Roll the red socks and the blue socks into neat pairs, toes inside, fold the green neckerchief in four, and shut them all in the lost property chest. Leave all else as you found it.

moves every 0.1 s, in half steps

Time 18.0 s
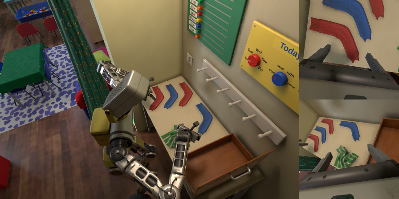C548 R533752408531571564582515444110e494711304 L471790521535593513535500406110e389704523

hold
R503504507 L502500509
R508510520504498499495 L505502524500500500476
R517522543509494498500 L509506549
R528534566512492494495 L516510575500500500460e516496512
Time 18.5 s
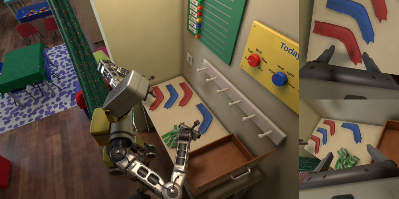C548 R536755414530568568583516447100e496713308 L472791529535593513535500406072e391703524

R533546590515486489500 L521512599e527502516
R535556606516482485493 L523516616500500500488e538502523
R530560611517478481500 L520526613e542510524
R522558612515474477497e534524594 L512538601
R511546589513476478500e532480585 L504538573
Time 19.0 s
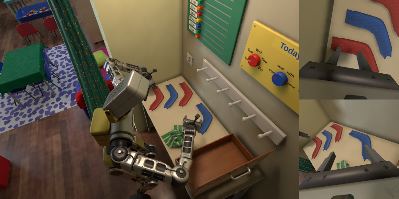C548 R543770442524553581594509467090e506724329 L477798556535593512535499406050e401705530

R505524561510484484500e528442574 L499530543
R503518533505490489500e522408575 L495526521e510504502
R507512522502492490500e513420571 L494524517
R508508518502494492500e505458548 L496524518
R501508515501494494500e502492527 L495522513
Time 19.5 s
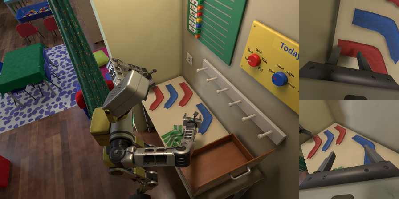C548 R543774451521548585597501475090e511708347 L476804562535593513535500406050e405708532

R500504508e502500511 L498514510e510500502
R500502502e500504500 L497508505
Re500500500
Re500500500
hold
